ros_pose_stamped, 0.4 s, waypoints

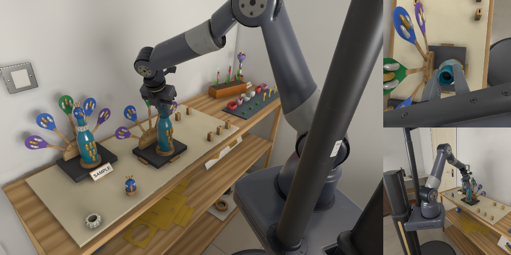R 472 306 209, 31 -26 -91, -64 -77 0, 23. Base. Camera -302 481 625, 80 -29 -52, -33 -94 2
pose: {position: {x: 0.4723, y: 0.3056, z: 0.2085}, orientation: {x: 0.920, y: -0.333, z: 0.196, w: 0.069}}
gripper: {position: 0.0226}
base: {forward: 0.0000, left: 0.0000, turn_left: 0.000}

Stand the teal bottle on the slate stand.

pose: {position: {x: 0.4715, y: 0.3065, z: 0.1992}, orientation: {x: 0.921, y: -0.328, z: 0.197, w: 0.068}}
gripper: {position: 0.0177}
base: {forward: 0.0001, left: -0.0007, turn_left: 0.000}
